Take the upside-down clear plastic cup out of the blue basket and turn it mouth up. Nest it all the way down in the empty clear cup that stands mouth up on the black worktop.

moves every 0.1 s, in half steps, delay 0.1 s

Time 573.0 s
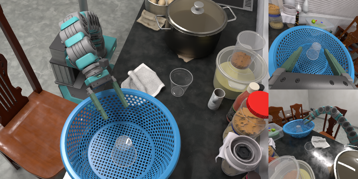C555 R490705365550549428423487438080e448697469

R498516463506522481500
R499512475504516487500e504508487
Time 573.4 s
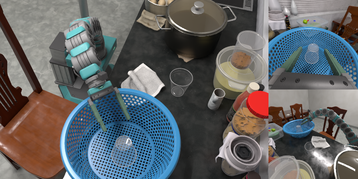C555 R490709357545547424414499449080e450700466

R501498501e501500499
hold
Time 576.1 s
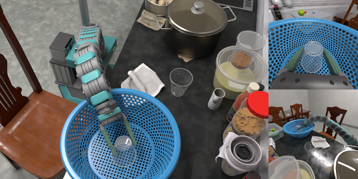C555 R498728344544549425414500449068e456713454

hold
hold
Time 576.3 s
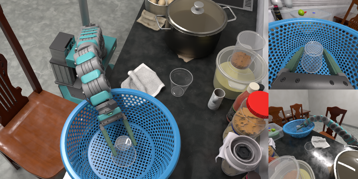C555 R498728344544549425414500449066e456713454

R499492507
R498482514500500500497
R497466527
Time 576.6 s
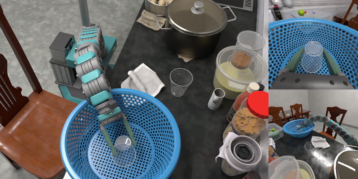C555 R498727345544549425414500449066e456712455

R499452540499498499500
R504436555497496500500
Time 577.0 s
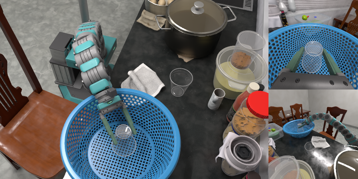C555 R499716355546548425415499448064e455702465

R512424570500492500496
R514428572499492501508
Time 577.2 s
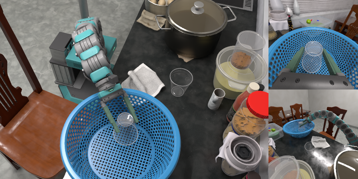C555 R500707362548547426416499445064e454697471

R515432573499490501500
R518438578500488503508
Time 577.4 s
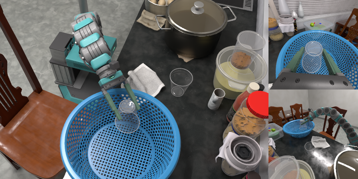C555 R502700370550547427418498443063e454692476

R523450585502488504500
R527464589506486505500
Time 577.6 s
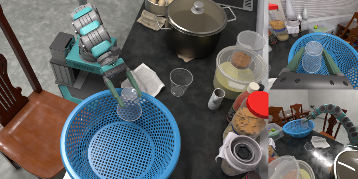C555 R504693379553547429421497439063e454688482

R532474593509482508500
R536490597511480512500
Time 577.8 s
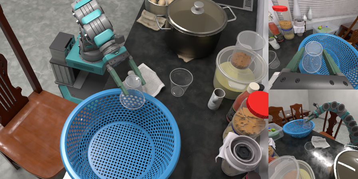C555 R507690389555550433424497435063e454684487

R539506597514480515500
R542518597515478516500
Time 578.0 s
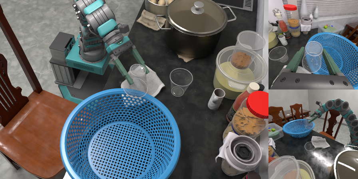C555 R511690400557555439429496429063e455682492

R543522595515478516500
R542530594516478518500
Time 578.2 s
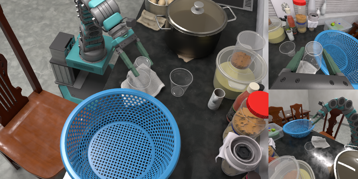C555 R516692410558562447436495424063e456680496

R542534591517478520500
R541540588517480520500
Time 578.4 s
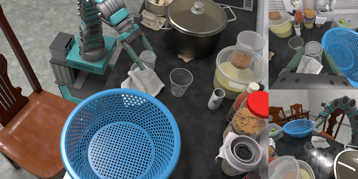C555 R521696420558569456442496419063e459679499

R539544589517480520500
R537548587515480522500
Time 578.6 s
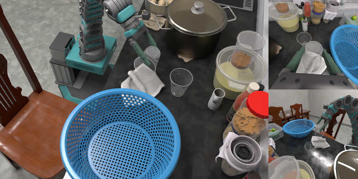C555 R525701430555575464448496414063e462678502

R531554585515480522500
R527558581514480521500
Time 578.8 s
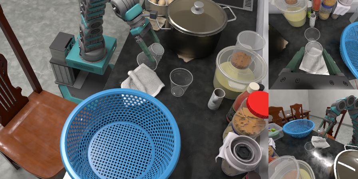C555 R529706440551581472455497411063e465678504

R522562577511480518500
R516560566508482515500
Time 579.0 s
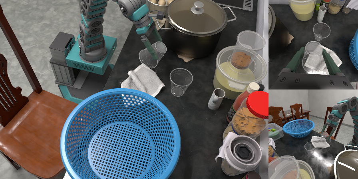C555 R532714448546586479462498407063e468677508

R510552552508486512500e523504526
R506536532506492508500
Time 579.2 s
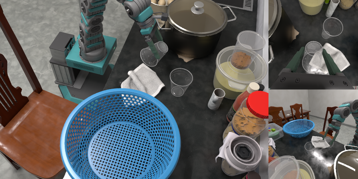C555 R534720455543589485469499405063e470678512

R501524517504496504500
R500510508501496501500
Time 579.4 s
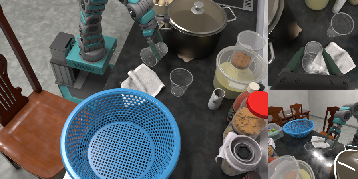C555 R535724458541590487471500404063e471678513

hold
hold
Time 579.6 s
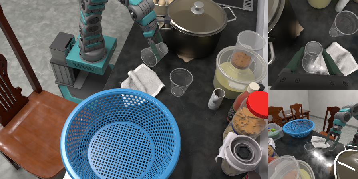C555 R535725459540591488472500404063e471678513

hold
R499498501
R501500501
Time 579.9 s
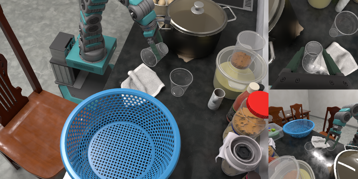C555 R535725459540591488472500404063e471678513

R503504500
R510510498
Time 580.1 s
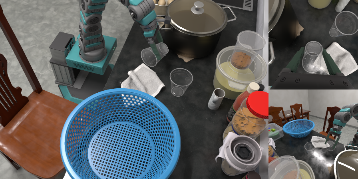C555 R535726459540591488472500404063e472678513

R517516496500502500500
R524518495
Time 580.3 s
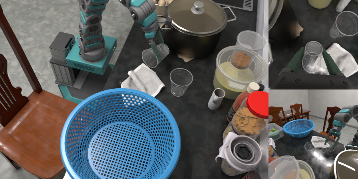C555 R537727458540591488471500404063e473679512

R528516493500500503500
R529514491
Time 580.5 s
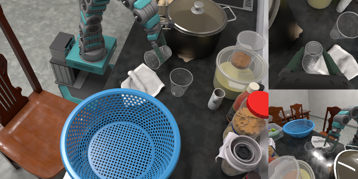C555 R540729457539591488471499404063e476680511

R532520491502500504500
R531526490502500504500
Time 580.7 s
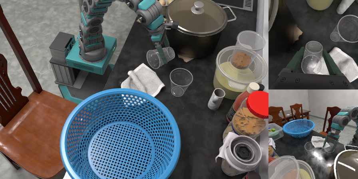C555 R544730456538592488471500404063e479682508

R529528489502500504500
R525530490502500504500
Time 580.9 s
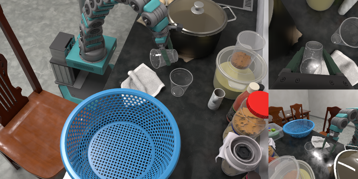C555 R548732455537592489472500404063e482684506

R524534492502500504500
R521530495502500504500
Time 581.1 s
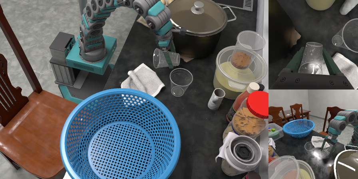C555 R550736454535593490472500404063e485686504

R518526495500500503500
R514522496499500501500
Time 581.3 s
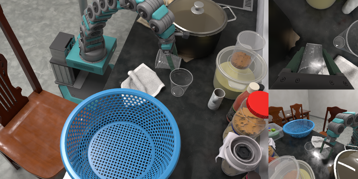C555 R553740454534594490472500404063e488688502

R507516498499500501500
R501508501501500501517
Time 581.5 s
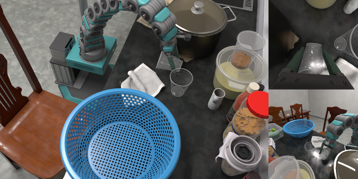C555 R554742453533594489472499404063e489689502

R499502501
R499500501500500500500
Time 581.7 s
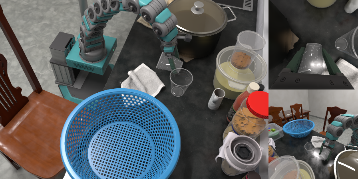C555 R554742453533594490472500404065e489689502

hold
hold
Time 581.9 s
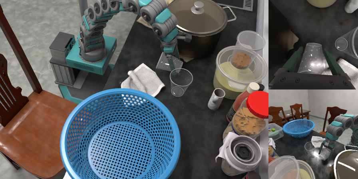C555 R554742453533594490472500404080e489689502

hold
hold
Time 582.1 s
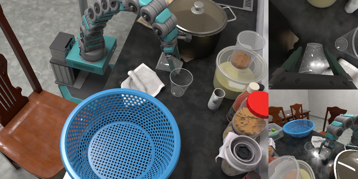C555 R554742453533594490472500404080e489689502

hold
hold
hold
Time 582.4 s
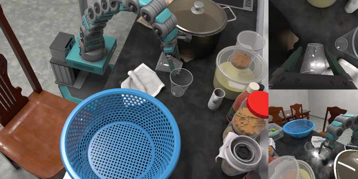C555 R554742453533594490472500404080e489689502

R497498497
hold
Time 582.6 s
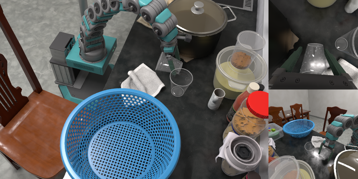C555 R554742453533594490472500404080e489689502

R497500500
hold
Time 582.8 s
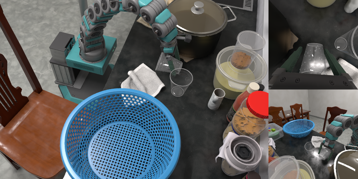C555 R554742453533594490472500404080e489689502

hold
hold
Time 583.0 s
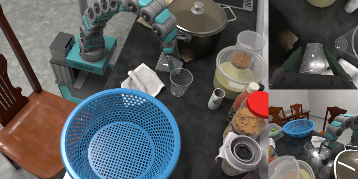C555 R554742453533594490472500404080e489689502

R499488501499500499500
R497476503498500496500
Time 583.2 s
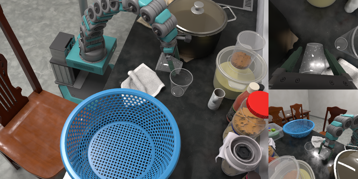C555 R554741453533594490472499404080e489689502

R494458503498500493500
R493442502497500489500
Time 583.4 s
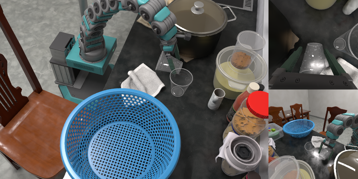C555 R553737453535593489472500404080e487687502

R487432502492498490500
R479430503490496493460
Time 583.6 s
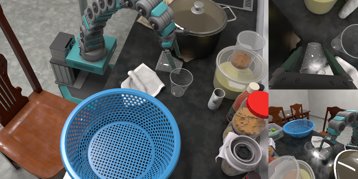C555 R552730453539591487472498404080e485685503

R470440500484494499460
R460456499481490507460
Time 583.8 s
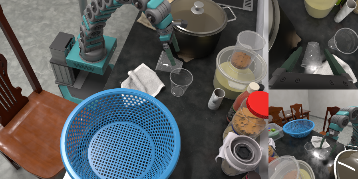C555 R549723453540590483474493404077e482683505

R453468501477488511460
R450478501475486513460
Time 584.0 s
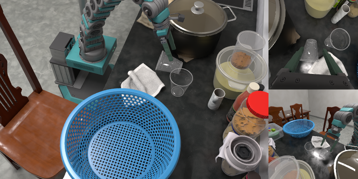C555 R544720453537590476479483404059e480680510

R450488501474486514463
R452494500472486516500
